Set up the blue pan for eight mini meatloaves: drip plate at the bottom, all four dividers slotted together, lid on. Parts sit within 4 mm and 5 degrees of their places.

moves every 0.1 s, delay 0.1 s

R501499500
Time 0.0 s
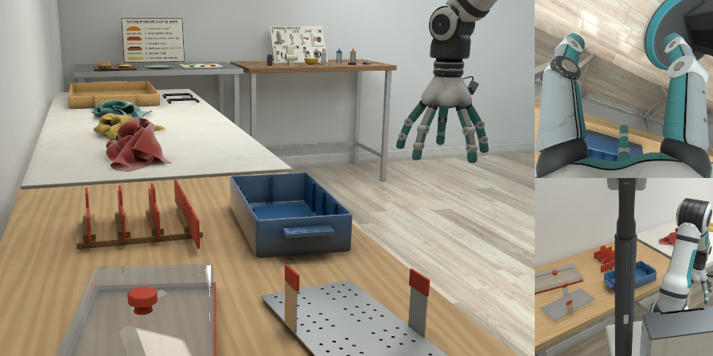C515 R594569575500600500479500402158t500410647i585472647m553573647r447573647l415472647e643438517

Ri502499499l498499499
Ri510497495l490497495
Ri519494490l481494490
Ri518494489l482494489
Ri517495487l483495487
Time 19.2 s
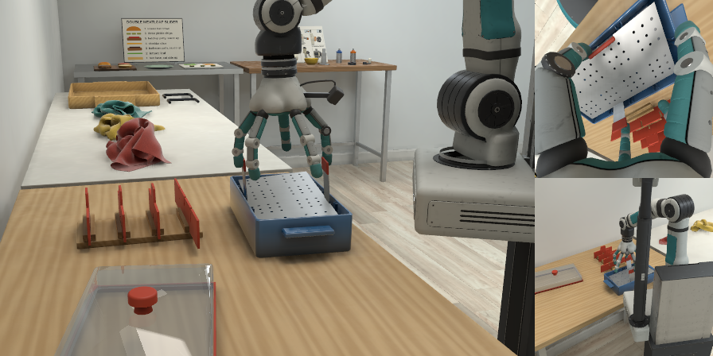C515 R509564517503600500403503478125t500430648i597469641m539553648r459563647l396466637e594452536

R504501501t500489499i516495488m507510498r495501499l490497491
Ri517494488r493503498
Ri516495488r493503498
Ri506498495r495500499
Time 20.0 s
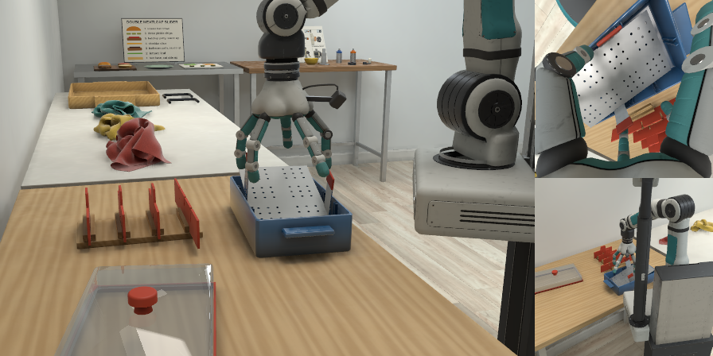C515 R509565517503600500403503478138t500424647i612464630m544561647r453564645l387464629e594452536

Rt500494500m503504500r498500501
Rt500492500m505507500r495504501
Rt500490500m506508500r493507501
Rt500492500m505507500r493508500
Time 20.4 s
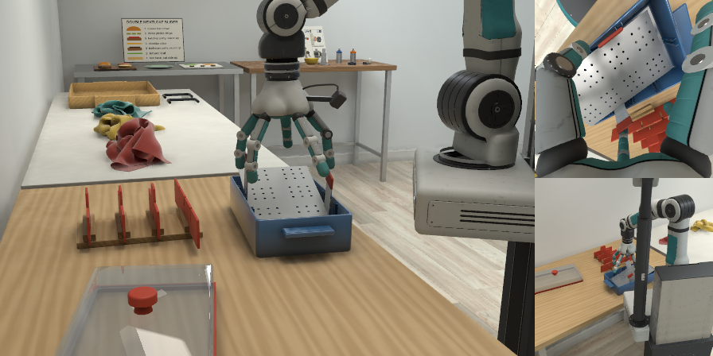C515 R510565517503600500403503478155t500415647i612464630m550569647r447570646l387464629e594452536

Rm503504500r498505500
Rr501501500
hold
Rr502498501
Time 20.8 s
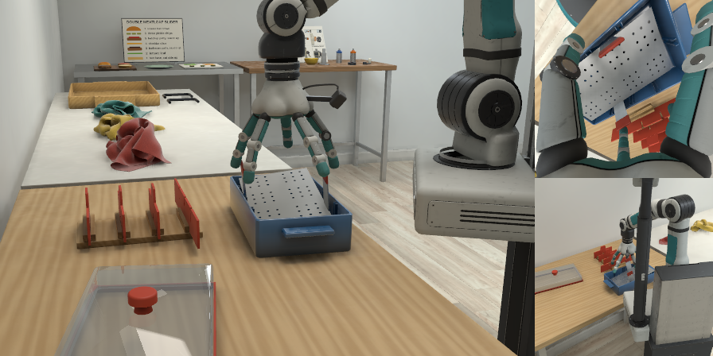C515 R510565517503600500403503478158t500410647i612464630m553573647r445575646l387464629e594452536

Rr502498501
Rr503497501
hold
Rr502497501
R501500500
R500501499502501500500
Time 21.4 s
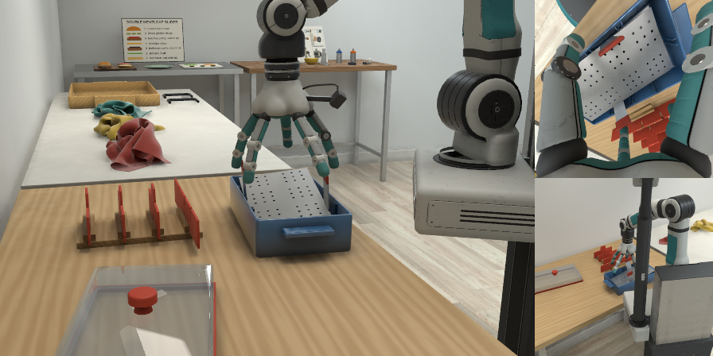C515 R509565517503600500403503478158t500410647i612464630m553573647r447574646l387464629e594452536

R500501498505502499500
R500502495507502499500r501497501
R499504494509503498500
R499505494510504498500
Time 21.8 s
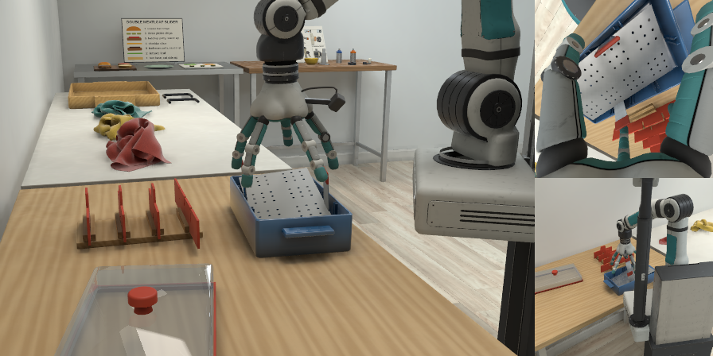C515 R509565516504600506402505480158t500410647i612464630m553573647r447573646l387464629e592452535

R499504494509503498500
R500503496507502498500
R500501498505502499500
Rr500499501
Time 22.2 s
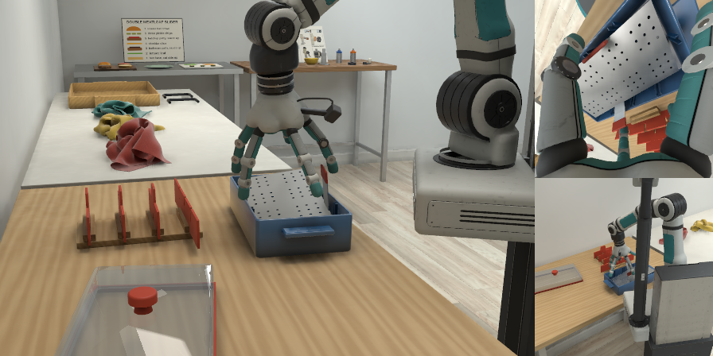C515 R508567513508598519402511486158t500410647i612464630m553573647r448572647l387464629e585453532

R501500500
hold
Rr501499501
Rt500502500m499498500r501500500
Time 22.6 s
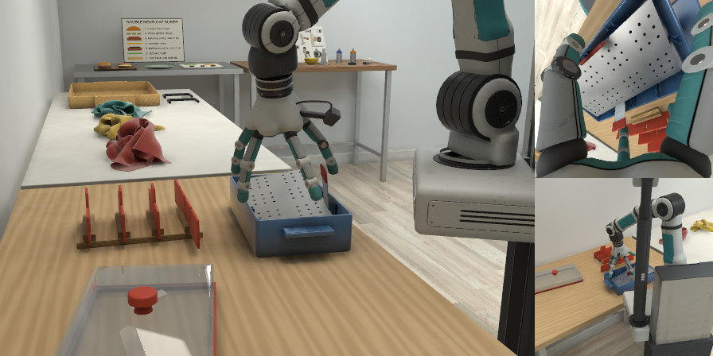C515 R508568513508597521401511487158t500411647i612464630m552572647r447573647l387464629e584453531

Rt500506500m497495500
Rt500508500m495493500r500500499
Rt500510500m494492500
Rt500502501m500500501r501497501l501500501
Rt500503502i497501503m498498502r505492503l504501504
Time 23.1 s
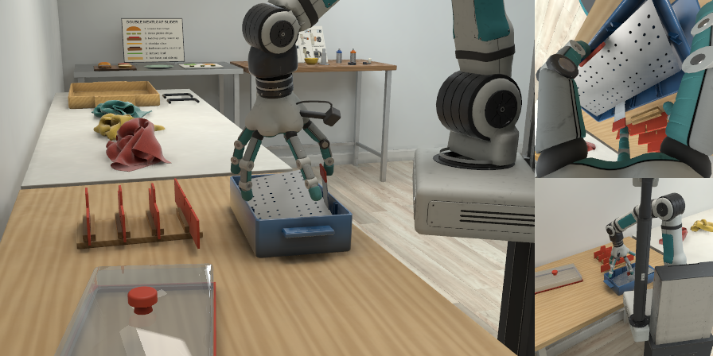C515 R508568513508597521402511487151t500420647i612464630m547564647r447573646l387464629e584453531

Rt500510503i494502505m494492503r510486505l506502505
R501499501t500516503m491487503r511484505l506502505
Ri494502505r509485505l506502505
Rt500517501i494502505m495493500r509482504l506502505
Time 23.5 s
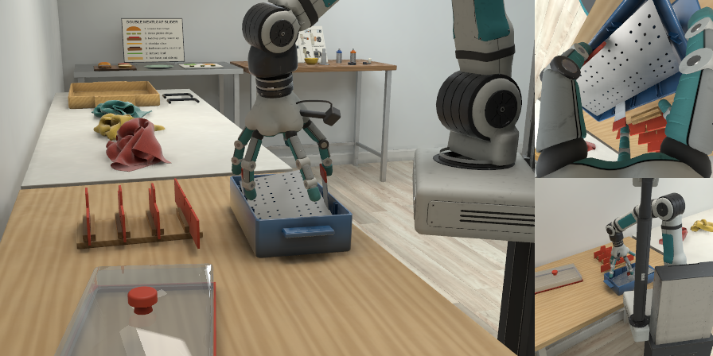C515 R508567513508597521402511487140t500421649i607465634m541556650r451572647l393465634e584453531

Ri494502504m496495500r509481504l506502505
Rt500517500i494502504m497496499r509480503l506502504
Ri493502504l506502504
Ri493502504r509480504
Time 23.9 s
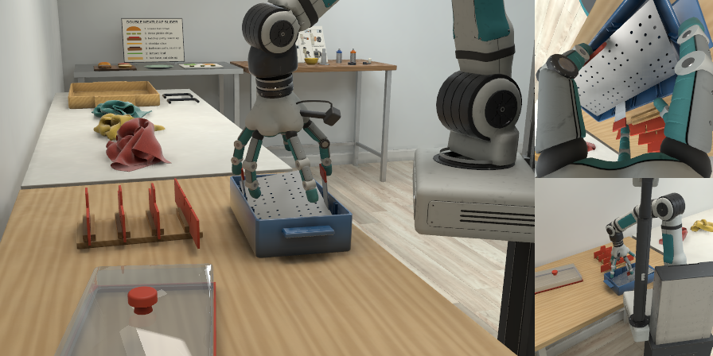C515 R509568513508597521402511487134t500422648i600468639m536550650r451572646l400468640e584453531

R501497501i493502504l505501503
R502495501499499501500t500515502i493502503m501502500r508481504
R502494500499498502500t500513502i495502503m502503500r506482504
R502494500498497503500t500511502m503504500r505483504l502501501
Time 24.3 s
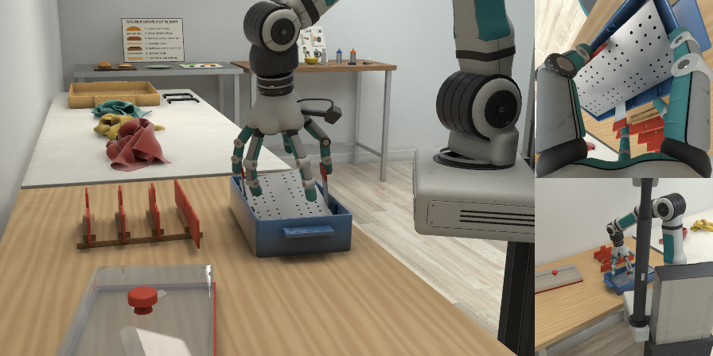C515 R509567513508598520402511486134t500422648i591470644m536550650r451572646l405469643e585453532

R503496500498497503500t500512502
R503496501499498503500t500517501m499498500r509481504
Rt500518501m498497500l501500500
Rt500519501m497496500r510479504l502500500
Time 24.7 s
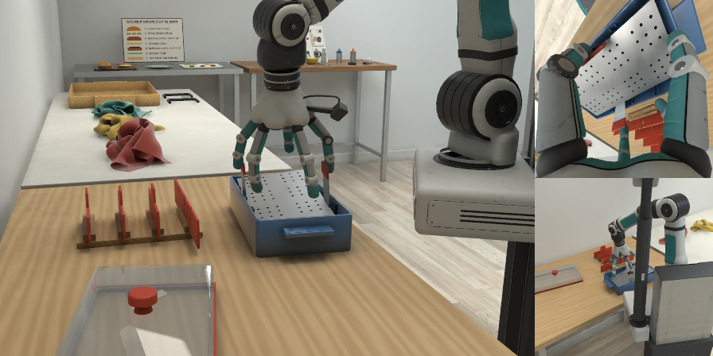C515 R509565513503598519402506482136t500422648i589471645m538552650r450571646l407470644e589452533

Rl502501501
Rl503501501
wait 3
R500500501500499500500
R501502501499499500500
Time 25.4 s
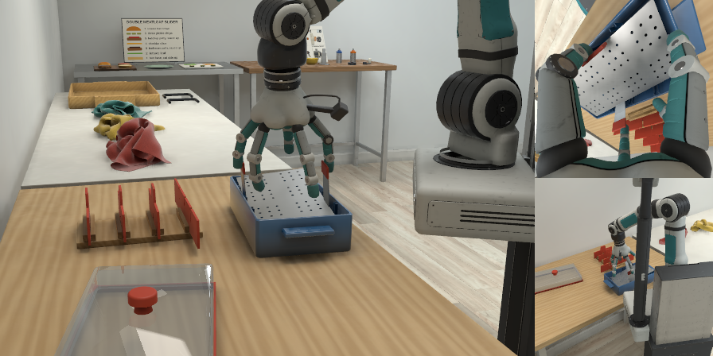C515 R509565513503598519402507482133t500422648i589471645m536549650r451571646l411471645e589452533

R501504502
R501505503498500502500
R502504504496500502500t501518501r509477504
R501501503497500502500
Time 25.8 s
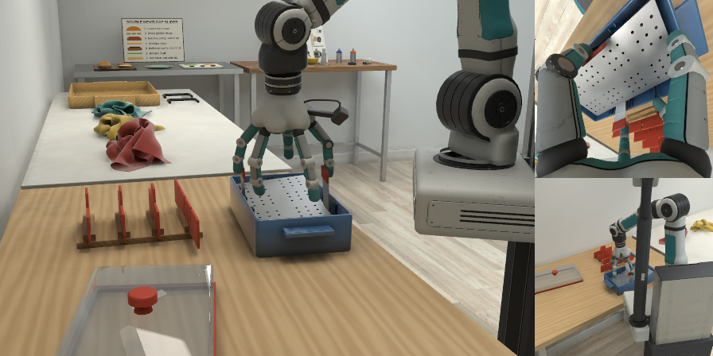C515 R510568513502599516402505481133t500422648i589471645m536549650r451571646l411471645e589452533

R501500502
hold
hold
R502503503497500501500
